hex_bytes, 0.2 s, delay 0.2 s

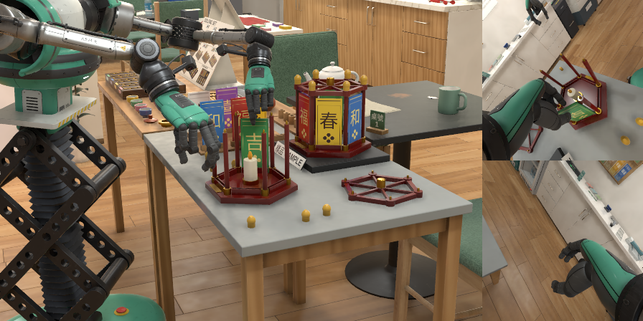R -100 412 1242, 1 100 -1, 77 -2 -64, 50, tips 15 14 124, 24 79 125, 6 80 125, -10 40 66, -22 39 59. L 19 465 1741, 0 100 0, 8 0 100, 7, tips 15 -30 125, 16 -63 126, 6 -43 74, -10 -40 66, -21 -39 60. Base. Camera 1398, -1 32 95, 100 3 0

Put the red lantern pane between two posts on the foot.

80080080080080080078380080080080080080080080080080080080080080080083F95F75E8007FA783E72800800800800800800800800800800800800800800800800800800
